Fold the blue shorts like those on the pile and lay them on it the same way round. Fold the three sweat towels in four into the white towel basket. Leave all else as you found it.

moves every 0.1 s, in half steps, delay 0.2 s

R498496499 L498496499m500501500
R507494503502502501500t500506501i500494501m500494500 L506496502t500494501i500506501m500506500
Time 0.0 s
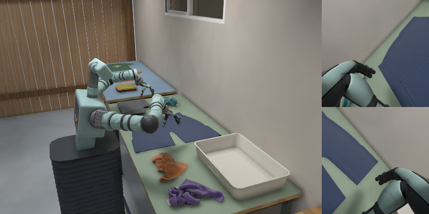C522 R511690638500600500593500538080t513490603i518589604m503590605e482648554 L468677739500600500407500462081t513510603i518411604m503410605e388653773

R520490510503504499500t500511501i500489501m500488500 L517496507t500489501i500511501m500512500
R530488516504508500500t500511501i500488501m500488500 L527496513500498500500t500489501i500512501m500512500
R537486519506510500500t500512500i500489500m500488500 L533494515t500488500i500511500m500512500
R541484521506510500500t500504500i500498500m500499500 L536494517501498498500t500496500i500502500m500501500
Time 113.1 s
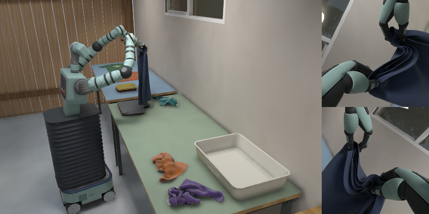C522 R459606801514594531565468569000t515552600i518565605m503562605e431624719 L444600829516595527402520490000t513448600i518435605m504435605e355597843

hold
hold
hold
hold
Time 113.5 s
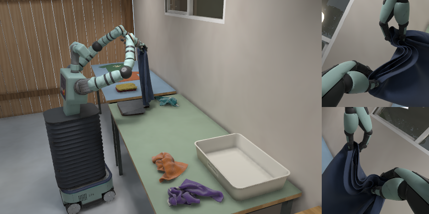C522 R459606801514594531565468569000t515552600i518565605m503562605e431624719 L444600829516595527402520490000t513448600i518435605m504435605e355597843

hold
hold
hold
hold
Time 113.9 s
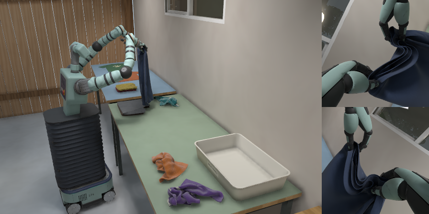C522 R459606801514594531565468569000t515552600i518565605m503562605e431624719 L444600829516595527402520490000t513448600i518435605m504435605e355597843

hold
hold
hold
hold
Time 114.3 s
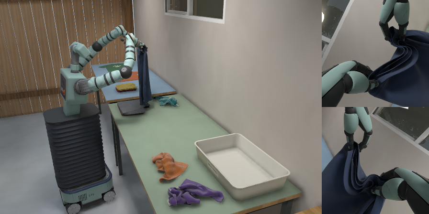C522 R459606801514594531565468569000t515552600i518565605m503562605e431624719 L444600829516595527402520490000t513448600i518435605m504435605e355597843

hold
hold
hold
hold
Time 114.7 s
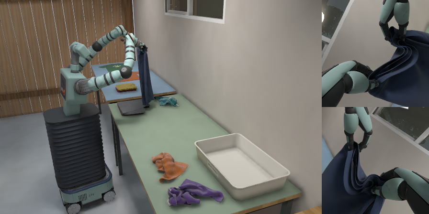C522 R459606801514594531565468569000t515552600i518565605m503562605e431624719 L444600829516595527402520490000t513448600i518435605m504435605e355597843

hold
hold
hold
hold
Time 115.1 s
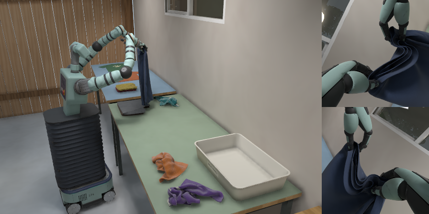C522 R459606801514594531565468569000t515552600i518565605m503562605e431624719 L444600829516595527402520490000t513448600i518435605m504435605e355597843

hold
hold
hold
hold
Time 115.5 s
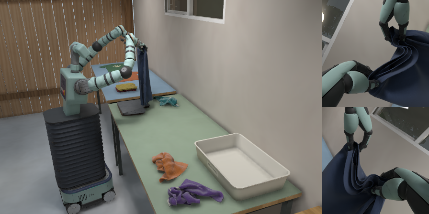C522 R459606801514594531565468569000t515552600i518565605m503562605e431624719 L444600829516595527402520490000t513448600i518435605m504435605e355597843

hold
hold
hold
hold
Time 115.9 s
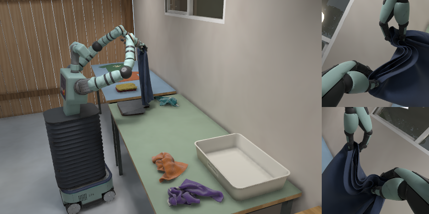C522 R459606801514594531565468569000t515552600i518565605m503562605e431624719 L444600829516595527402520490000t513448600i518435605m504435605e355597843

hold
hold
hold
hold
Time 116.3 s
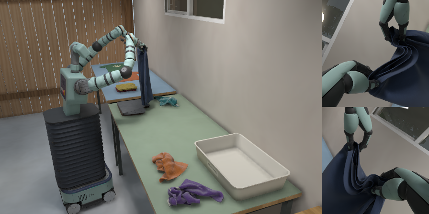C522 R459606801514594531565468569000t515552600i518565605m503562605e431624719 L444600829516595527402520490000t513448600i518435605m504435605e355597843

hold
hold
hold
hold
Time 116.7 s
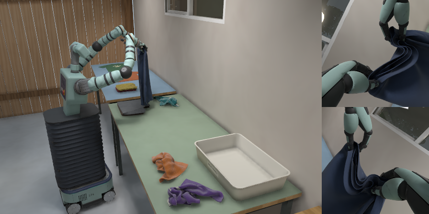C522 R459606801514594531565468569000t515552600i518565605m503562605e431624719 L444600829516595527402520490000t513448600i518435605m504435605e355597843

hold
hold
hold
hold
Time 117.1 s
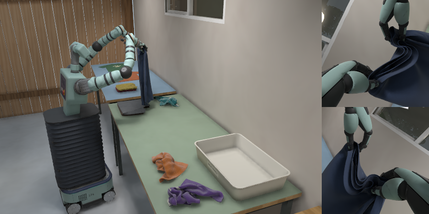C522 R459606801514594531565468569000t515552600i518565605m503562605e431624719 L444600829516595527402520490000t513448600i518435605m504435605e355597843

hold
hold
hold
hold
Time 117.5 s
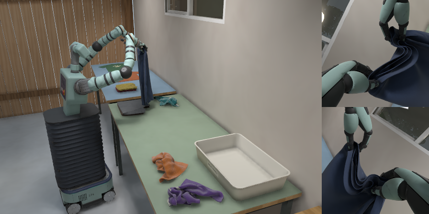C522 R459606801514594531565468569000t515552600i518565605m503562605e431624719 L444600829516595527402520490000t513448600i518435605m504435605e355597843

hold
hold
hold
hold
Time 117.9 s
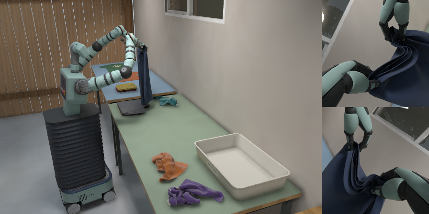C522 R459606801514594531565468569000t515552600i518565605m503562605e431624719 L444600829516595527402520490000t513448600i518435605m504435605e355597843

hold
R505498493501500498500 L501498492501498498500
R514498486503498497500 L509498484503496499500
R519500480505496498500 L513498477504496500500
R521504476505496498500 L518500473505496498500
R521506476 L515500474505496498500
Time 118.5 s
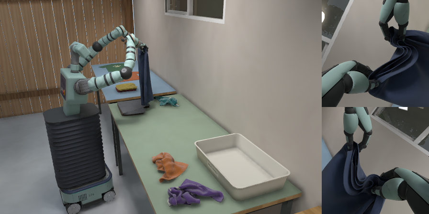C522 R461606799514593533564466569000t515552600i518565605m503562605e432625718 L446600827516595528403520489000t513448600i518435605m504435605e356597840

R517506479503498499500 L512502477504498500500
R511506483504498500500 L509504484504498500500
R507508488503498499500 L505506489
R502510494 L498510495501498498500e503500499
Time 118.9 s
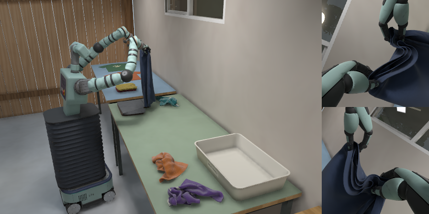C522 R466609794514592536562464569000t515552600i518565605m503562605e433629713 L450601821515593532403520487000t513448600i518435605m504435605e360598832

R495516502500500500500 L491516501
R484524507 L484526507499500502500
R477534508499500502500 L479536509
R475538509498500504500 L474538511498500504500
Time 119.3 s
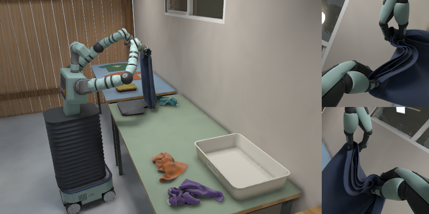C522 R467613794513592537562463569000t515552600i518565605m503562605e433632711 L451605820515593533403521486000t513448600i518435605m504435605e360598832

R472540510497500503500 L471540512
R467536512496502505500 L466536514497500503500
R460528514496502505500 L459532516494502504500
R450524516494502504500 L451528519494502504500
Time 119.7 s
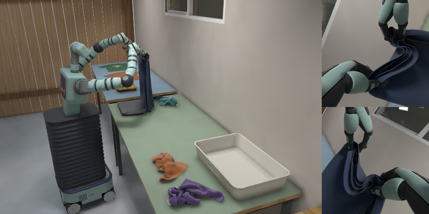C522 R461622796511593536563465570000t515552600i518565605m503562605e434637708 L446615823513594532403519486000t513448600i518435605m504435605e357599842

R441522517492504503500 L447526524492504503500
R437518518490506503500 L443524524490506504500
R437516518490506503500 L442524522490506504500
R438516514490506503500 L443524518490504503500
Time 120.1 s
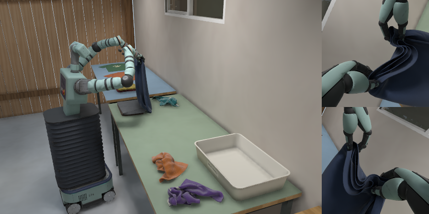C522 R450629799510595531566471570000t515552600i518565605m503562605e434637708 L436622827512596527402516488000t513448600i518435605m504435605e350601855

R440516510490504503500 L446524515492504503500
R444518505490504503500e500490517 L451524510492504503500
R449518503493504501500 L452522506492504503500
R452516502493504501500 L455522504492504503500
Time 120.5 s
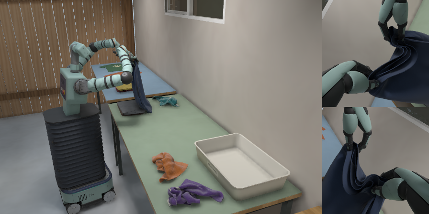C522 R437633801509597524569476569000t515552600i518565605m503562605e433633711 L424629830511597520401513491000t513448600i518435605m504435605e341603866

R452516500493504501500 L458522502492502503500
R455514499493502501500 L458520502495502502500
R457512500495502502500 L459518501495504502500
R460512499495502502500 L463516500495502502500
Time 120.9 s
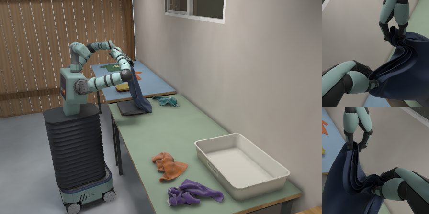C522 R427638802509598519571480568000t515552600i518565605m503562605e433629714 L414634831510598514401511493000t513448600i518435605m504435605e333606873

R463512496495502502500 L466516499495502502500
R467510495496502500500 L469514496496502500500
R469508496496502500500 L472514495496502500500
R472506495496502500500 L474512496
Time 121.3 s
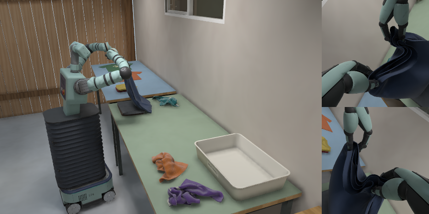C522 R419641801508599515572484567000t515552600i518565605m503562605e432625716 L406639831510599510401510495000t513448600i518435605m504435605e327608877

R476504495496502500500 L477508497497502501500
R487502495 L486502497
hold
hold
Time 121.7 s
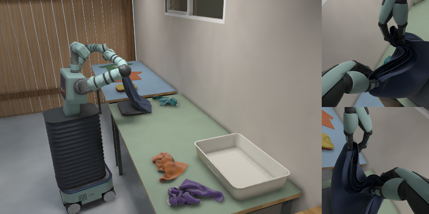C522 R413643800508599512573486567000t515552600i518565605m503562605e431622717 L402642830510599507401510496000t513448600i518435605m504435605e323609879

R499496497
hold
hold
hold
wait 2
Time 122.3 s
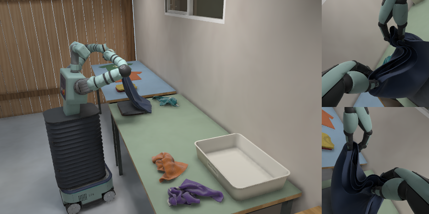C522 R413644800508599511573486567000t515552600i518565605m503562605e431621717 L402642830509599507401510496000t513448600i518435605m504435605e323609879

R490494498499500502500 L491496501497500501500
R480492501497500503500 L484496502495498502500
R473492502496500505500 L475496503494498504500
R469492502495500507500 L471498503495500507500
R466494504493500506500 L468498504495500507500
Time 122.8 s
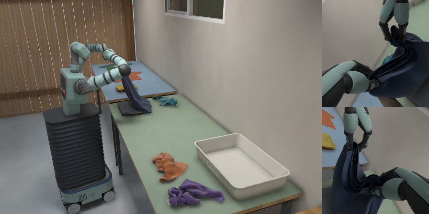C522 R412643800507599510573488567000t515552600i518565605m503562605e430620718 L400642830508599505401509495000t513448600i518435605m504435605e321610880

R466494504493500508500e495490524 L466498504493500508500
R464494503493500508500e493488523 L464498503493500508500
R462494502493500508500 L462500504494500510500
R462494502492500510500 L462500502494500510500
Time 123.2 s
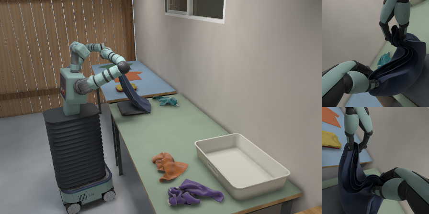C522 R405642801501600506573495568000t515552600i518565605m503562605e428616722 L393642831503600500400503495000t513448600i518435605m504435605e316610882

R464494503494500510500 L463498500492500510500
R467498502494498510500 L463500500492498510500
R470498501494496510500 L465500501494496510500
R472498499494496510500 L470500501494496510500
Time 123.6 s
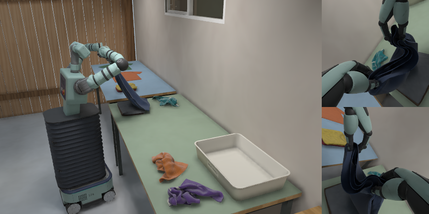C522 R397642802494600500573504568000t515551600i518564605m503562605e425611727 L385643832496600495400496495000t513448600i518436605m504435605e309611883

R477498499494496510500 L473502498494496510500
R480498501494498509500 L476502497496498509500
R483498500495498507500 L481500499497498507500
L490498498
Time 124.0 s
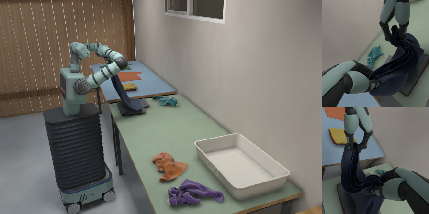C522 R390643803486599494571514569000t515551600i518564605m503562605e424610730 L378644832489599489401488492000t513448600i518436605m504436605e304611883

L495498496499500502500
hold
L499496497
hold
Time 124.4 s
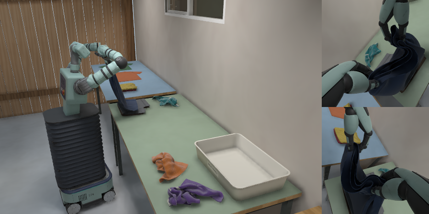C522 R388643803483598492569518570000t515551601i518564605m503562605e423610731 L375645832486598487402485492000t513448600i518436605m504436605e303611883

hold
L501496498
R500498496 L502496496
hold
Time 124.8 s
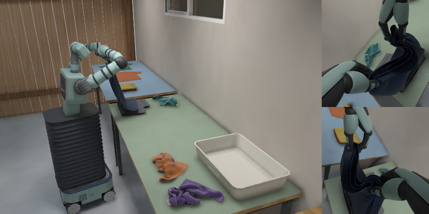C522 R388643803483598492569518570000t515551601i518564605m503562605e423610731 L375644832486598487402485492000t513448600i518436605m504436605e303611883

hold
hold
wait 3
L499498497
hold
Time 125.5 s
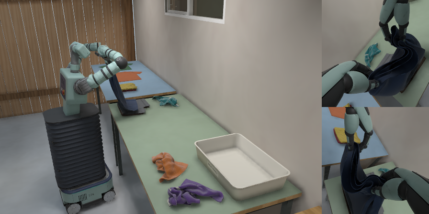C522 R388643803484598492569517570000t515551601i518564605m503562605e424610731 L376644832486598487402485492000t513448600i518436605m504436605e303611883

R504492495501500498500 L503494497
R516486493502498496500 L511488494502498496500e510490496
R525480491502498494500 L521482491502496494500
R532478489500496494500e509512489 L526480489502496494500
R538478492500494494500 L532478489502494494500
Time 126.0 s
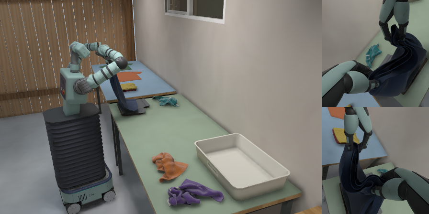C522 R391641802485599492569516571000t515551601i518564605m503562605e424610730 L378643832487598488401486491000t513448600i518436605m504436605e304610883

R542476493500494494500 L536476491501494492500
R546476493501494492500 L539478490501494492500
R549476492504494491500 L541480489503492493500
R551478492504494491500 L543480489503492493500
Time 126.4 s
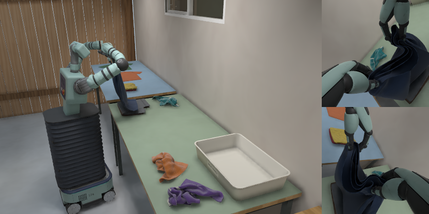C522 R400637801490599492567512574000t515551600i518564605m503562605e426612726 L386639830493599488401491487000t513448600i518436605m504436605e310608881

R553482491503492493500 L543482489504492491500
R552484493503492493500 L545484490506492491500
R552486495505492493500e514534493 L544486492505492493500
R549488496505492493500e514536497 L540488492503492493500
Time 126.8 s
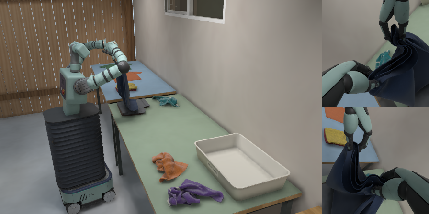C522 R412633800496600495563507578000t515551600i518564605m503562605e428616722 L396635828499600491402497481000t513448600i518436605m504436605e318605878

R545490496503494493500 L537488493503492493500
R538490496502494494500 L533488494502492494500
R531492498502494494500 L526494495502494496500
R520492497 L517496496503496497500
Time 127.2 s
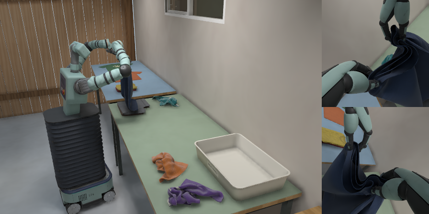C522 R424631800501600497558502581000t515551600i518564605m503562605e431622721 L406633827503600493403501475000t513448600i518436605m504436605e326603874

R507496499
L498496499
hold
hold
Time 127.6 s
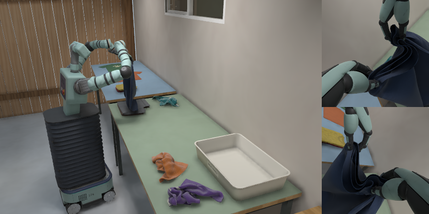C522 R428631800502600498556500583000t515551600i518564605m503562605e431625720 L410633827505600495404503472000t513448600i518436605m504436605e330602872

hold
hold
hold
hold
